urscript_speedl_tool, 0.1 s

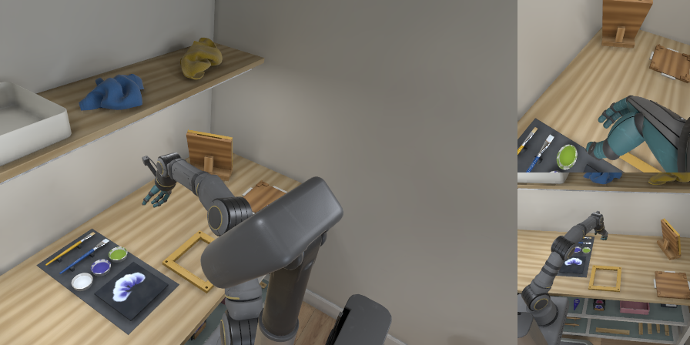R -276 835 952, -65 74 -19, 44 57 69, 35, tips 13 15 105, 18 63 106, 3 63 105. Base. Camera 1049, 6 58 81, 99 -10 0

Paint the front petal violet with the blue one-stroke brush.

speedl(in_tool([0.009, -0.050, 0.130, 0.00, -0.16, -0.94]), a=5)
rq_move(173)
set_thumb([0.000, -0.032, 0.000])
set_index([0.000, -0.043, 0.000])
set_middle([0.000, -0.016, 0.000])
set_base([0.000, 0.000, 0.00])
